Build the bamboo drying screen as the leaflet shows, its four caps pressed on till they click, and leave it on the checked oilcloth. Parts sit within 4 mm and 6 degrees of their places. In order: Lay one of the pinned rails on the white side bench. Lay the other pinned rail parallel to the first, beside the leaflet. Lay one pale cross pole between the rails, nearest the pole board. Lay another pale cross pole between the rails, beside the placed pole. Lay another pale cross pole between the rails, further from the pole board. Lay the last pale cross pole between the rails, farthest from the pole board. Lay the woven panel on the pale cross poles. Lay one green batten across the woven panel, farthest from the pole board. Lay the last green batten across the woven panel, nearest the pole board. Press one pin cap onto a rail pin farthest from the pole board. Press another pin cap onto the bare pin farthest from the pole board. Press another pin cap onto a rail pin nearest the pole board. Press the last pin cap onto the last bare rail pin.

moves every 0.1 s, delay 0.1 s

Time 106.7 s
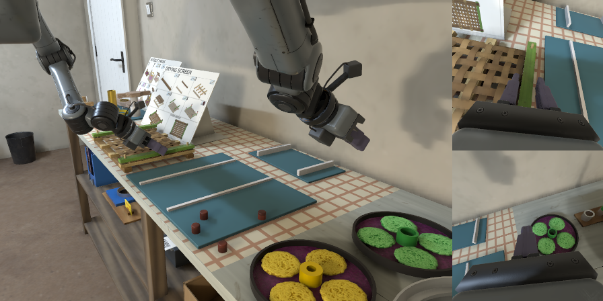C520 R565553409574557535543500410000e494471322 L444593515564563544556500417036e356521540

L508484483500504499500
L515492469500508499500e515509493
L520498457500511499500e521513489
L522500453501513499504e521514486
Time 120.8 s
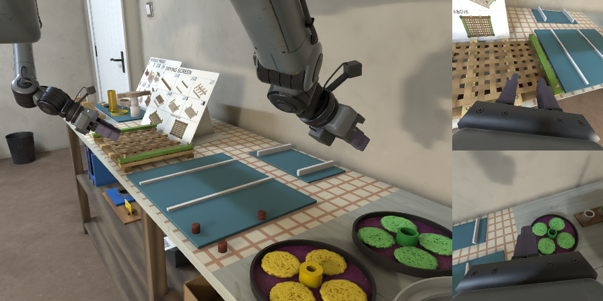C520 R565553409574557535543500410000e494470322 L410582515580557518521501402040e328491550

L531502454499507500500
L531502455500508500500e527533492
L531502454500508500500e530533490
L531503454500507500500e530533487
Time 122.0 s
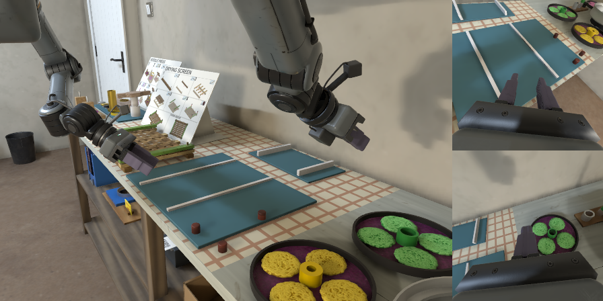C520 R565553409574557535543500410000e494470322 L451585454581557490488500401040e366530530

L530504454500508500500
L530503455500508500500
L530504456500507500500
L529504454500507500500
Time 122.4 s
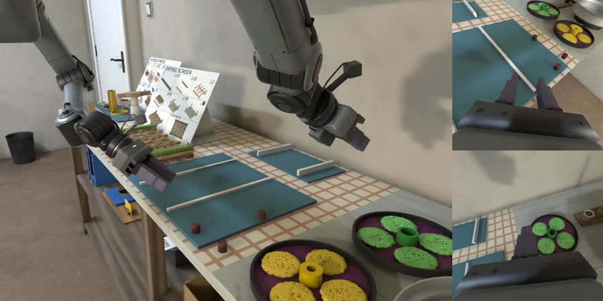C520 R565553409574557535543500410000e494470322 L465587434580557481477500403040e380536518

L528504455499508501500
L526503460499507501500
L522503467500506500500
L516503475500504500500
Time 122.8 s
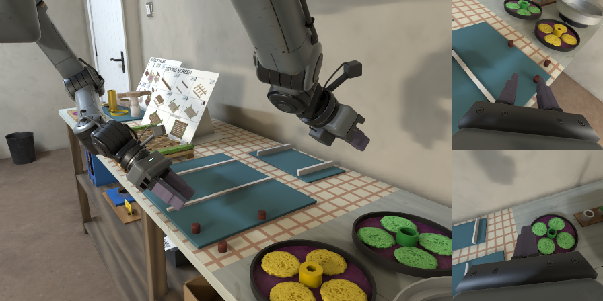C520 R566553409574557535543500410000e494470322 L477589415577557473467500406040e392539505

L511502483500503500500
L506501491
hold
hold
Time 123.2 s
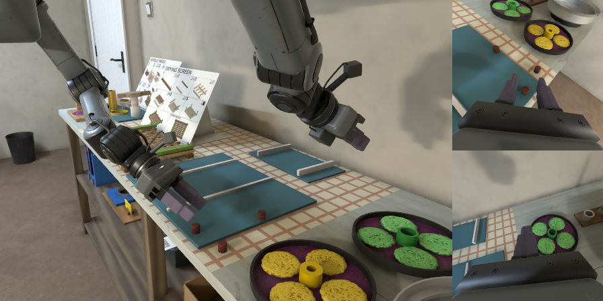C520 R565553409574557535543500410000e494470322 L483590406576557470463500407040e396539499

hold
hold
L500508500
L500516500
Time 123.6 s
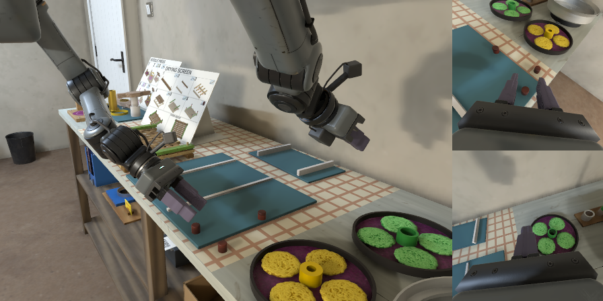C520 R565553409574557536543500410000e494470322 L483590407576557469463500407040e396539499

L499518499
L499516499
L500509500
L500503500
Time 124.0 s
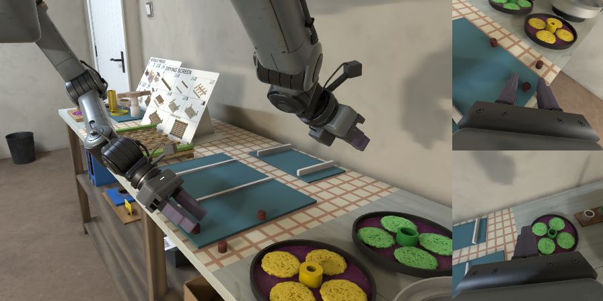C520 R565553409574557535543500410000e494470322 L483597406576557469463500407040e396540496

hold
L500500500500500500460
hold
hold
hold
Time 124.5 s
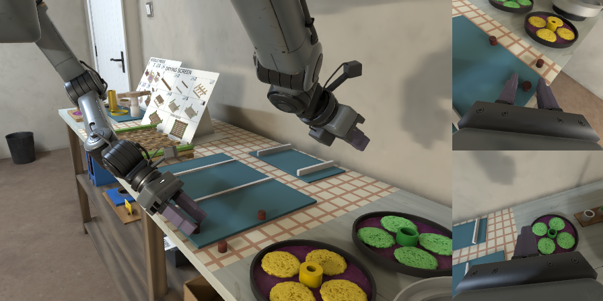C520 R565553409574557536543500410000e494470322 L483598406576557469463500407040e396540496

hold
hold
hold
hold
L499490501
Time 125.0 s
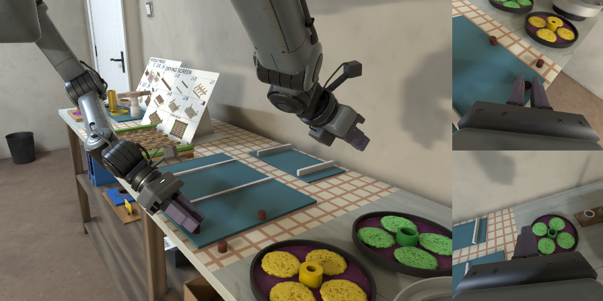C520 R565553409574557536543500410000e494470322 L483597406576557469463500407018e396540496

L498481505
L493484520500498500500
L488491535500495500500
L483496545500494499500
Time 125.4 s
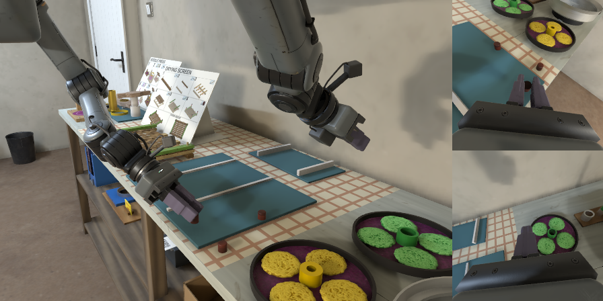C520 R566553409574557536543500410000e494470322 L481592410576557470464500407018e395539501

L481498549500493500500
L481498550500493500500
L481498550500493500500
L481498550500493500500
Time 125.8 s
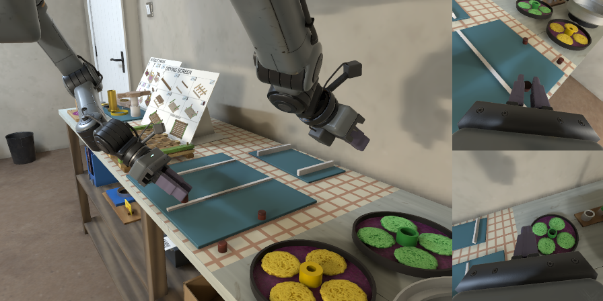C520 R565553409574557536543500410000e494470322 L473590431579557478473500404018e385536516

L482498550500493500500
L482498549500493499500
L481498549500493499500
L480497550500493500500
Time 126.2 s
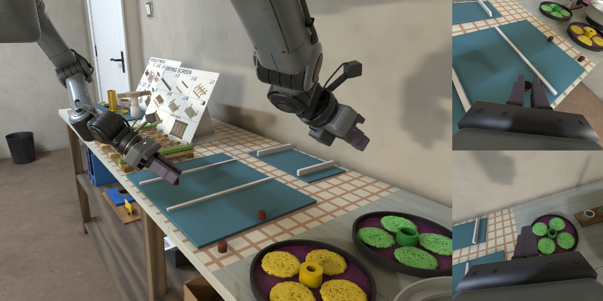C520 R565553409574557536543500410000e494470322 L465589453581557486483500401018e373531529

L481497550500493500500
L482497550501493500500
L481497550500493500500
L481496550500493500500e476474520
